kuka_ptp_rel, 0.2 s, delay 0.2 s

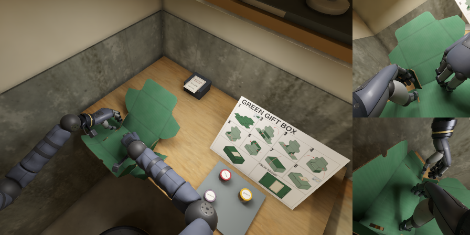R joints 57 10 -84 80 42 -48 6, 533 110 867, 21 -7 -98, 39 92 2, 88, tips 15 -5 124, 21 98 125, 3 98 125, -13 99 122, -27 98 106. L joints 15 29 -11 97 40 -52 2, 596 236 907, 22 -23 -95, -94 21 -27, 25, tips 15 -27 125, 21 -68 126, 4 -66 125, -12 -67 122, -28 -69 109. Torso joints 772. Base. Camera 242 -206 1714, 53 20 -83, 40 -92 3

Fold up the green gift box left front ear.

R: PTP_REL {A1 -0.01, A2 0.00, A3 0.00, A4 0.09, A5 -0.09, A6 -0.07, A7 0.08}
R: GRIP(72.0)
L: PTP_REL {A1 1.46, A2 0.49, A3 -0.07, A4 -1.80, A5 2.10, A6 -0.52, A7 -1.81}
L: GRIP(31.5)
